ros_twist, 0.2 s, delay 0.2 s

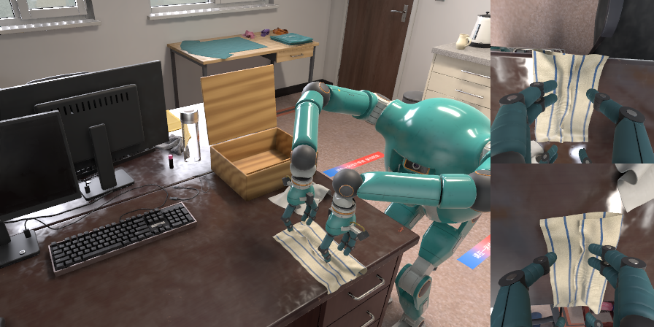R 611 -55 69, -3 0 -100, -100 -1 3, 47, tips 0 -32 145, 12 32 146, -12 32 147. L 611 103 72, -2 -1 -100, 100 0 -2, 44, tips 0 30 145, 12 -30 146, -12 -31 146. Base. Camera 1247 599 810, -48 -72 -51, -83 55 1

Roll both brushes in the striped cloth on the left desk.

right_twist: {linear: {x: 0.057, y: -0.028, z: -0.004}, angular: {x: 0.00, y: 0.00, z: 0.00}}
right_gripper: {position: 0.033}
right_thumb: {thumb_x: 0.000, thumb_y: 0.014, thumb_z: 0.000}
right_index: {index_x: 0.000, index_y: -0.014, index_z: 0.000}
right_middle: {middle_x: 0.000, middle_y: -0.014, middle_z: 0.000}
left_twist: {linear: {x: 0.064, y: 0.021, z: -0.002}, angular: {x: 0.00, y: -0.02, z: 0.00}}
left_gripper: {position: 0.031}
left_thumb: {thumb_x: 0.000, thumb_y: -0.015, thumb_z: -0.001}
left_index: {index_x: 0.000, index_y: 0.016, index_z: 0.000}
left_middle: {middle_x: 0.000, middle_y: 0.012, middle_z: 0.000}
cmd_vel: {linear: {x: 0.000, y: 0.000}, angular: {z: 0.00}}
